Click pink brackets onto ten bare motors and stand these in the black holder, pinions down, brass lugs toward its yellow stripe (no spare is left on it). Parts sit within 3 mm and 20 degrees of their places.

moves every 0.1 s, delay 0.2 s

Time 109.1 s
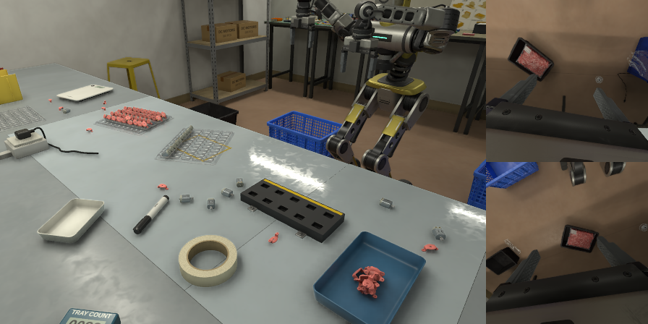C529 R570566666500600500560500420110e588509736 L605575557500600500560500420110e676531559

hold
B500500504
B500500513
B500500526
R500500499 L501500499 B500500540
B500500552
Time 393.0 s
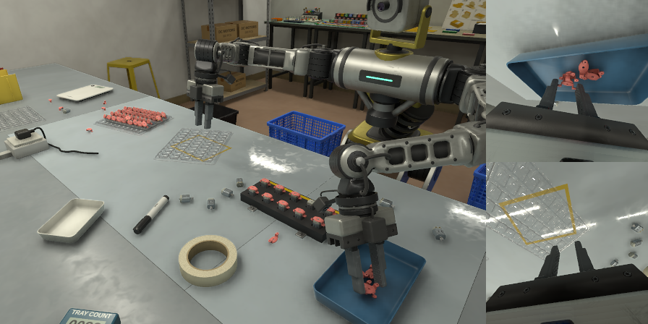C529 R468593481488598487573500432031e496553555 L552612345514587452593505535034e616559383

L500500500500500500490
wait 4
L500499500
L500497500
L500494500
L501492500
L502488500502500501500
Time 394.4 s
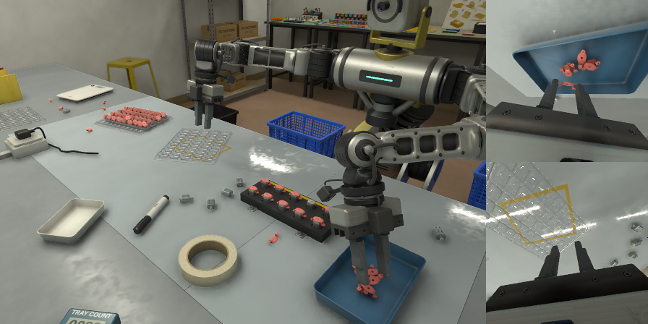C529 R468593481488598487573500432031e496553555 L554606345512591460593503536034e618556381

L508493502511501502500
L504497502506500501500
hold
hold
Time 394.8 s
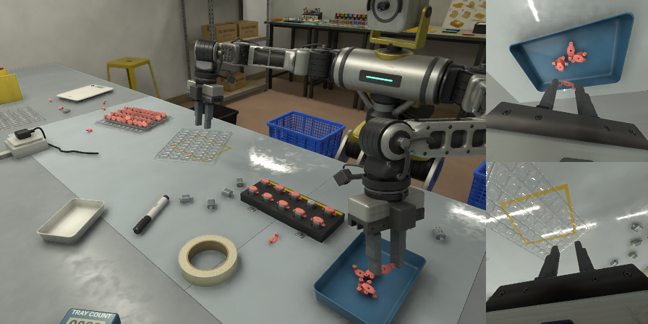C529 R468593481488598487573500432031e496553555 L558602346508597476594501535034e622555380

hold
hold
L503501506503498503500
L507501515508496508500
L513502527516492516500
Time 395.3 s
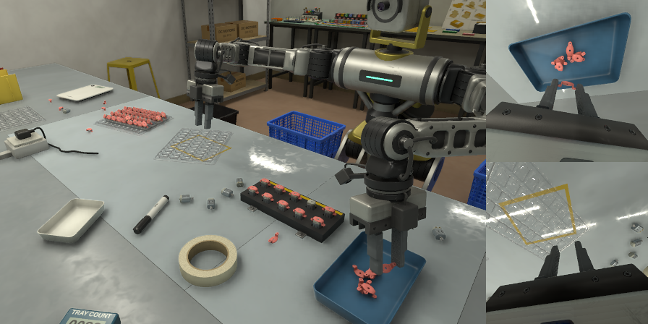C529 R468593481488598487573500432031e496553555 L558602347507597478593501536034e623555380

L518502538523489522500
L521502545528487524500e564520495
L522501547530487524500e567520502
L522501548532487522500e564520508
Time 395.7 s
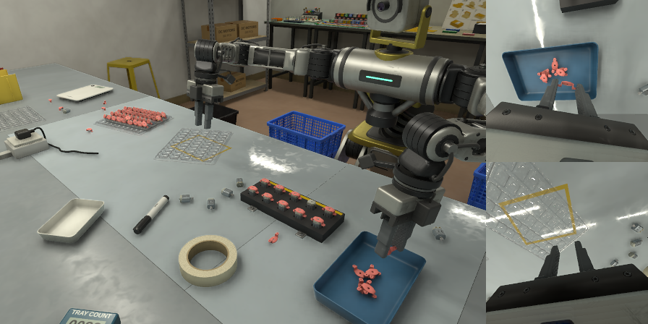C529 R468593481488598487573500432031e496554555 L565603362480598506584514552034e645562376

L522502548534488521500e562517514
L521504547534490519500e557513518
L519506541531492516500
L513513529523495511500
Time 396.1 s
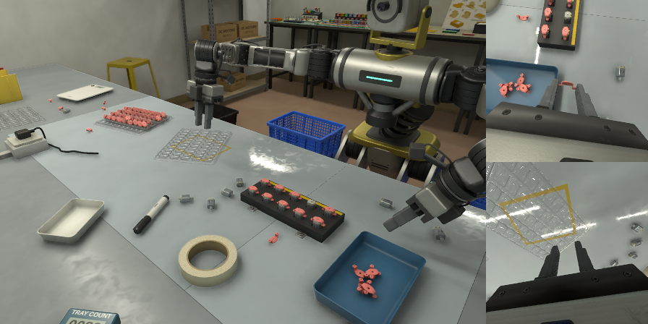C529 R468593481488598487573500432031e496554555 L575604382449575541570508571034e671568382

L508521517514497507500
L503524508507499503500
L501521502
L500514500
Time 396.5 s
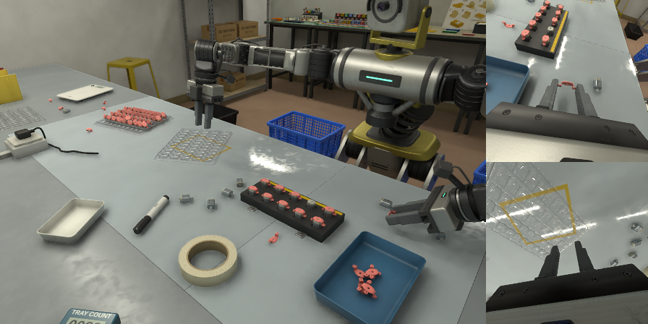C529 R468593481488598487573500432031e496554555 L579611390439557554566498576034e679572386

L500507500
L500502500
hold
hold
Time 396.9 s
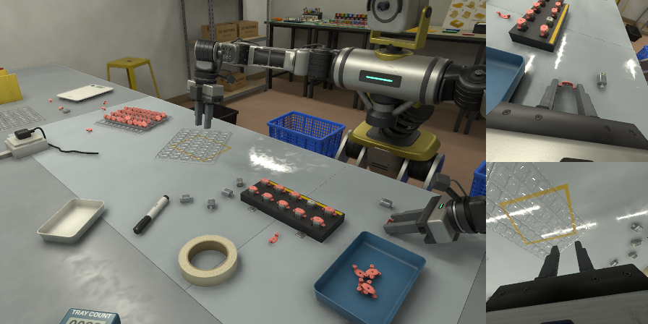C529 R468593481488598487573500432031e496554555 L579615390439557555566498575034e679573386

L500500500500500500510
L500500500500500500508
hold
hold
hold
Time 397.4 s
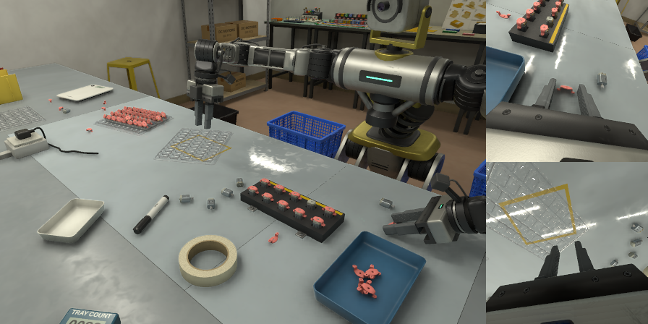C529 R468593481488598487573500432031e496554555 L579615390439557555566498575042e679573386

hold
L500499500
L500497500
L500494500497502501500
L500492500491506502500
L500492500482513503488
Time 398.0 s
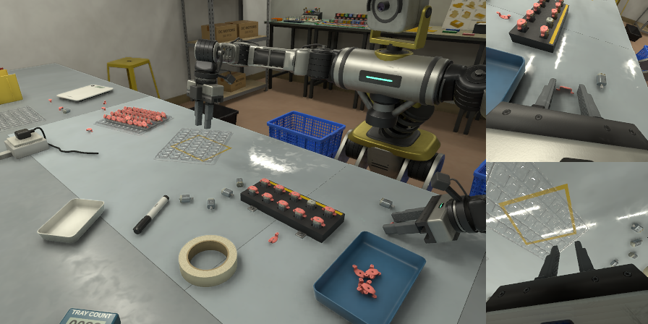C529 R468593481488598487573500432031e496554555 L579614390439558554566500575042e679573386

L500495501473521504500
L499498501468528505500
L499499500466532504500
L499499500467535503500
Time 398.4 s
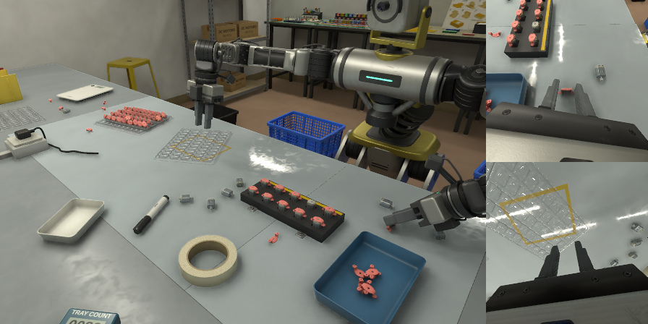C529 R468593481488598487573500432031e496554555 L579612391450573547584527548030e676571384

L500499500468537501500e478494491
L500500501471539499500
L499500501473540497500
L499500501476541495500
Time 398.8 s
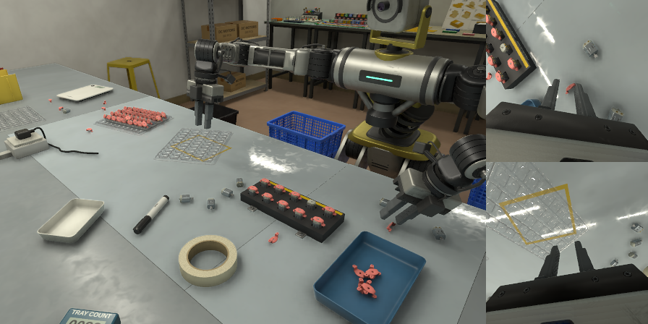C529 R468593481488598487573500432031e496553555 L578611391469590530591537482030e667570380

L500499500478542493500
L500500500481544490500
L499500500483544488500e466490495
L499500500486544486500
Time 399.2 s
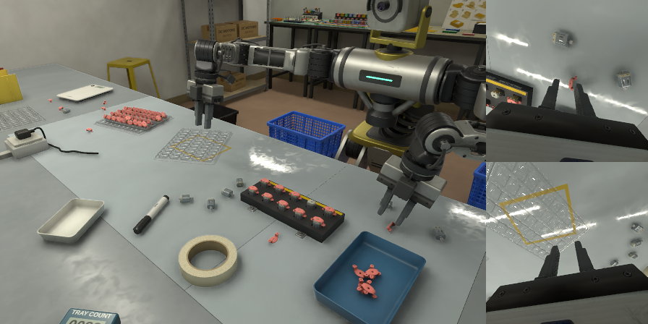C529 R468593481488598487573500432031e496553555 L578611391492599510562513423030e653568378

L500499501489544484500e466483498
L499500502492545481500e465468499
L499499501494544479500e464461503
L499499500496542478500e464460507
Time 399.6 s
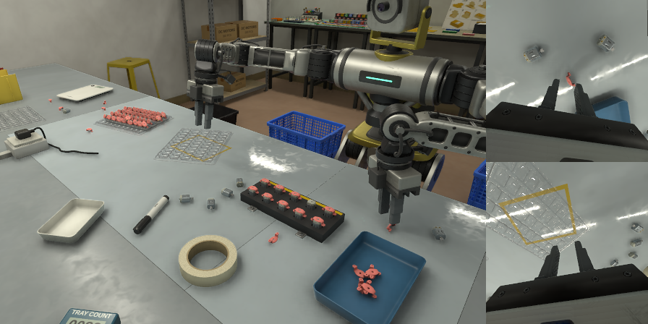C529 R468593481488598487573500432031e496554555 L578611391516598490501490401030e638560377

L500500500498539477500e462461512
L500500500500532480500e470470512
L500499500501522486500e479481510
L500500500501512492500
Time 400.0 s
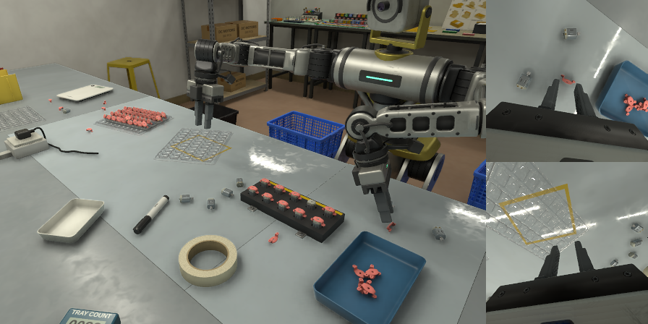C529 R468593481488598487573500432031e496554555 L578611391535589471445495416030e623544381

Le495494503
L501500500500501499500
hold
hold
